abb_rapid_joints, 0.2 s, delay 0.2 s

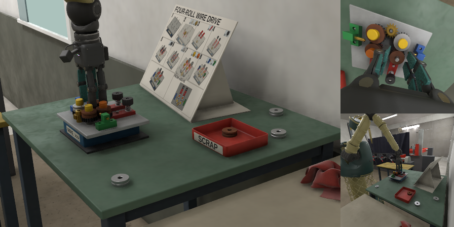R joints 147 -11 11 116 6 -29 30, 643 -71 961, 0 0 -100, 34 94 0, 44. Torso joints 639. Base. Camera -262 -1078 1379, 73 60 -34, 62 -78 -5
MoveAbsJ [146.6,-10.8,10.5,116.1,6.1,-29.2,29.5], vmax, fine, tool0;
g_MoveTo 44.2;
Set_torso [639.0];
Set_base [0.0,0.0,0.0];

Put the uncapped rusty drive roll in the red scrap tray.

MoveAbsJ [146.6,-10.7,10.5,116.0,6.1,-29.3,29.5], vmax, fine, tool0;
g_MoveTo 30.3;
Set_base [0.2,0.0,0.0];
